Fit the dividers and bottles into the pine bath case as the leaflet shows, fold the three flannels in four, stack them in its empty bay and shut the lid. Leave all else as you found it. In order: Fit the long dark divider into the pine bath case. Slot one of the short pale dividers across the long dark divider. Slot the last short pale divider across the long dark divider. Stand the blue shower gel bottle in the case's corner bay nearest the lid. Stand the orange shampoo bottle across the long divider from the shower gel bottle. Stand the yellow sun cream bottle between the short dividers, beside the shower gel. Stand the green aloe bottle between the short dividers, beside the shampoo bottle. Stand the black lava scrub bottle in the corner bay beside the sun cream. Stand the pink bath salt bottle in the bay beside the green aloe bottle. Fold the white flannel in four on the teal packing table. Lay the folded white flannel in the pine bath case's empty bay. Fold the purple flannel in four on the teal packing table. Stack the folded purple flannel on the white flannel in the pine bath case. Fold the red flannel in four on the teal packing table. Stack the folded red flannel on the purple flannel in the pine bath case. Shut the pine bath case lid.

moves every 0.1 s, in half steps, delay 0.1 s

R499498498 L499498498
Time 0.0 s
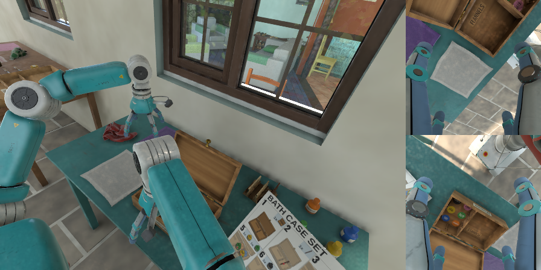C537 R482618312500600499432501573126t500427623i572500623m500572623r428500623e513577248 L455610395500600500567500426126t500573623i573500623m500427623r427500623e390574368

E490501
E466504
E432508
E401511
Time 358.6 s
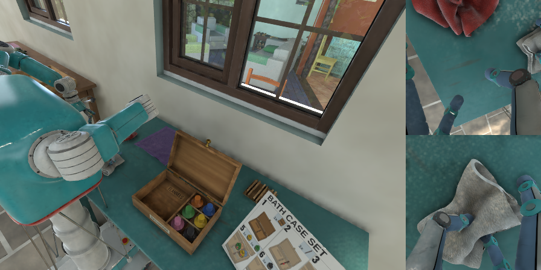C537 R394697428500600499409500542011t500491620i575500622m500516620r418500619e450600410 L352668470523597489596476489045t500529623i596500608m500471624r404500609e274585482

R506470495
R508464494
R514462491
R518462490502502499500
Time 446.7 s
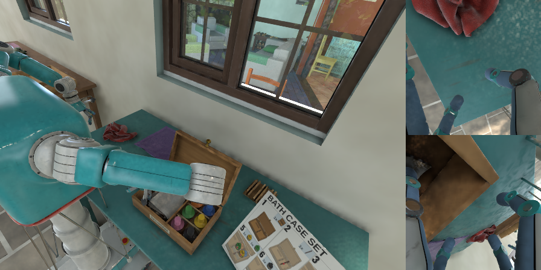C537 R442684389446574540440433544114t500412615i547500623m500539623r452500623e507598326 L352668470523597489596476489045t500529623i596500608m500471624r404500609e274586482

R503500494
R503498496
hold
hold
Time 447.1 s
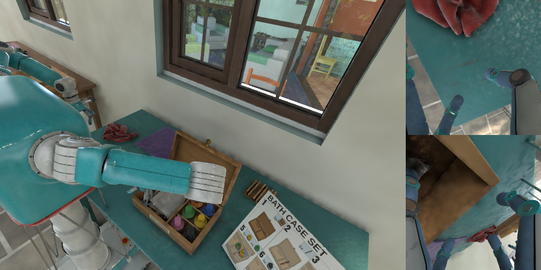C537 R443684388446574540440433544113t500413615i547500623m500539623r452500623e508597326 L352668470523597489596476489045t500529623i596500608m500471624r404500609e274586482

Rt500497498
R500496500
R498494500
R496488499
R496478501
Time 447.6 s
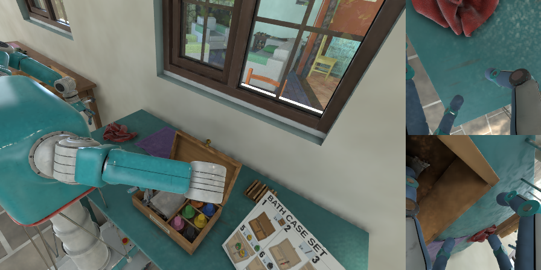C537 R443684388446574540440433544115t500411614i547500623m500539623r452500623e508596326 L352668470523597489596476489045t500529623i596500608m500471624r404500609e274586482

R495468505499500496500
R499460508494500491500
R502458509488500486500
R508456512484500479500
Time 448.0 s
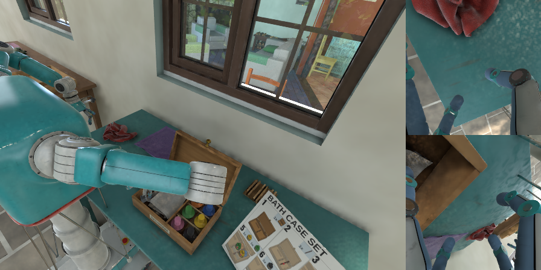C537 R442678389449577538438436546116t500410613i547500623m500539623r452500623e507594324 L352668470523597489596476489045t500529623i596500608m500471624r404500609e274586482

R510458512478500474500
R510462512479500472500
R508466512479500472500
R506472511479500472500
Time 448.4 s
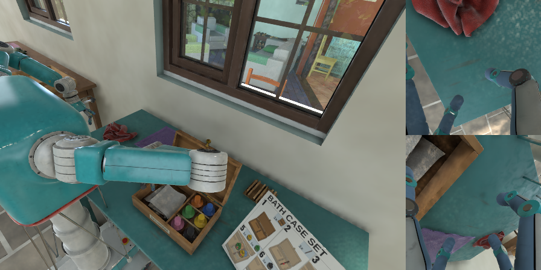C537 R445670392464589527428455553116t500410613i547500623m500539623r452500623e508588331 L352668470523597489596476489045t500529623i596500608m500471624r404500609e274586482

R504480509482500474500
R503486507486500479500
R501488504488500486500
R501490504494500491500
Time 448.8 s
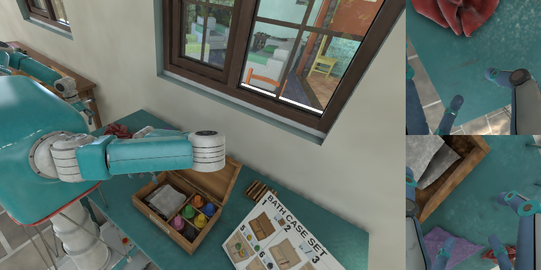C537 R446666394481597514422477558116t500410613i547500623m500539623r452500623e507584343 L352668470523597489596476489045t500529623i596500608m500471624r404500609e274586482

R500494502497500495500
R500496500498500498500
hold
hold
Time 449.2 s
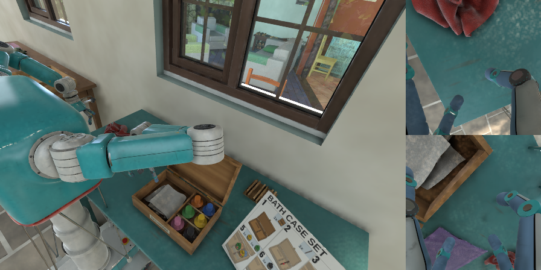C537 R447665394486598511421482559116t500410613i547500623m500539623r452500623e507583347 L352668470523597489596476489045t500529623i596500608m500471624r404500609e274586482

E506501
E526504
E558510
E591515
E615520
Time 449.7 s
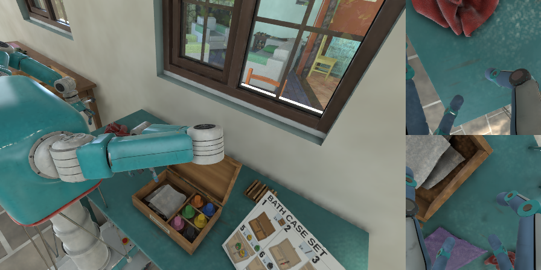C537 R447665394486598511421482559116t500410613i547500623m500539623r452500623e507583347 L352668470523597489596476489045t500529623i596500608m500471624r404500609e274586482

E622521
E612519
R498498499 E584514
hold
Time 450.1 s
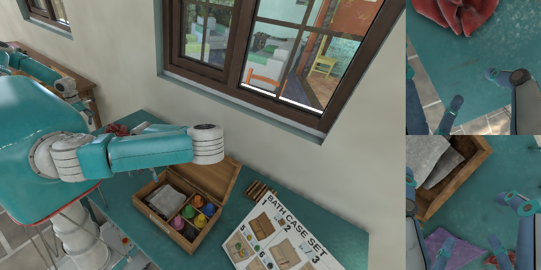C537 R447665394486598511421482559116t500410613i547500623m500539623r452500623e507583347 L352668470523597489596476489045t500529623i596500608m500471624r404500609e274586482

hold
hold
hold
hold
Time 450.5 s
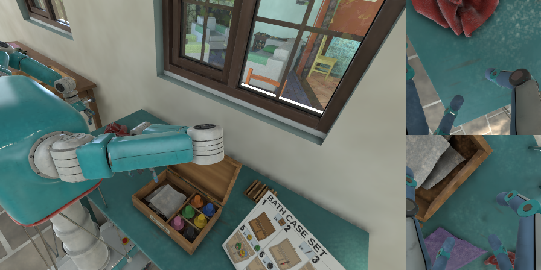C537 R447665394486598511421482559116t500410613i547500623m500539623r452500623e507583347 L352668470523597489596476489045t500529623i596500608m500471624r404500609e274586482

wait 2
R499494498 L499494498
R499482498e503510490 L499482498e491508494
R500466500e506512481 L500466500e484506492
R502456499e505506479 L499456498e484500492
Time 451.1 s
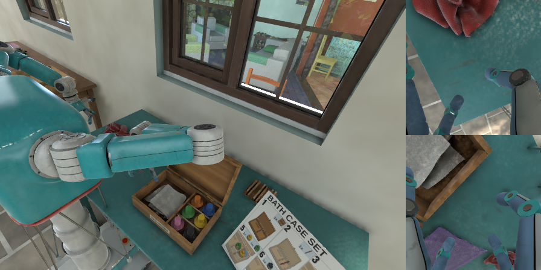C537 R447664394486598511421482558116t500410613i547500623m500539623r452500623e507584346 L352666470523597489596476489045t500529623i596500608m500471624r404500609e273586481

R500454497e501500482 L499454498e487494492
R499462498e501504484 L499462498e488500491
R499476498e499516488 L499476498e491510492
R500490500e498518491 Le495516494
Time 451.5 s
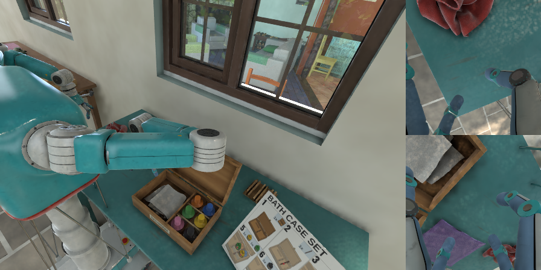C537 R447655394486598511421482559116t500410613i547500623m500539623r452500623e508584342 L352657470523597489596476489045t500529623i596500608m500471624r404500609e270586479

Re499512496
L500498500
hold
hold
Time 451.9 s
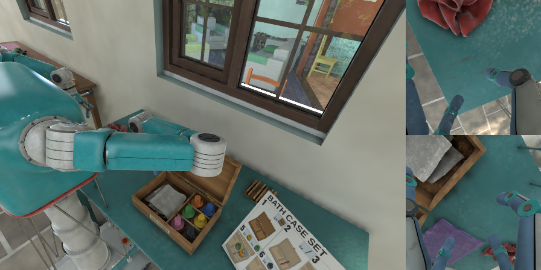C537 R447654394486598511421482558116t500410613i547500623m500539623r452500623e507587341 L352656470523597489596476489045t500529623i596500608m500471624r404500609e269588479

R498498501499502498500t500524510i542500491m500492500r458500490 L504498499501500502500t500498500m500504499
R498500504499504498500t500530510i549500485m500488500r451500485 L510500497t500492498i497500502m500513496r501500501
R496502511499506498500m500488500 L520502497501500504500t500497499i500500501m500505498r500500499
R492504516498508497500t500520502m500495500 L529504499502498506500t500492497i498500502m500512496r502500501
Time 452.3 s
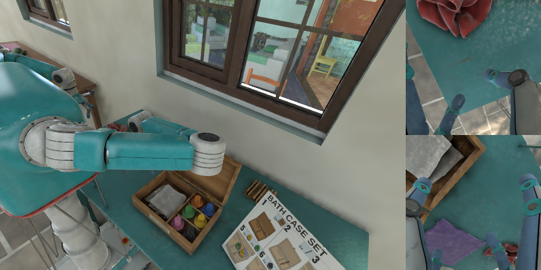C537 R447654395487599510422483560086t500433623i585500617m500532623r414500616e507587342 L354657470522597489597477489035t500525622i595500609m500477622r404500609e270589479

R491508522495512496500t500516500m500496500 L540508498505498506500t500502501i502500499m500495502r499500499
R489510526494516495500 L551510495504498509500r498500498
R487512529492518493500t500506500 L559510496506498511500r498500498
R485512531492518493500t500505500 L562512496507498512500r497500497
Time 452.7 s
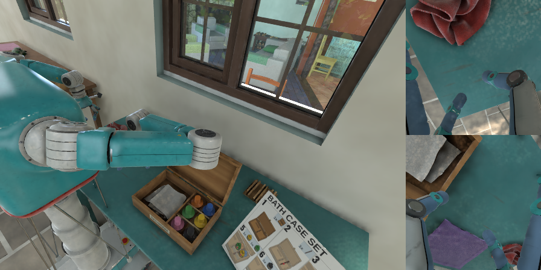C537 R444656400491599508428488568063t500451623i596500609m500527623r404500609e506590350 L363659470516598492598483490036t500525623i596500608m500476623r407500611e281597484

R485514531494518495500t500507500 L562512496507498512500
R485514531494518495500t500510500 L562512494506498511500r497500497
R488512531494518495500t500512500 L562512494506498511500
R490512530495520494500t500512500 L561512495506498511500
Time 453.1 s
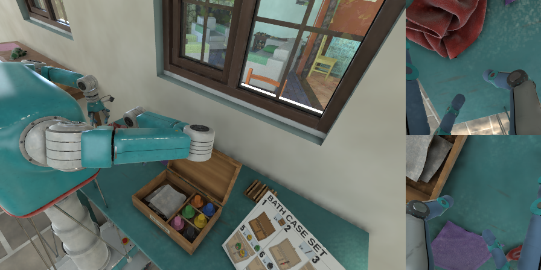C537 R442660407496600503437495578054t500459623i596500608m500526623r404500609e502594361 L377662469507600496599492491039t500526623i596500608m500474623r408500612e300606489

R491512529496520495500t500512500 L560512498504496509500r494500495
R495512526496520498500t500503499i499500500m500495499 L560514500503494508500
R498512524497520500500t500508497i496500503m500485494r502500502 L560518503504492505500r497500497
R501512522499520498500t500503499i501500500m500497499r501500500 L558520504502490503500r498500498
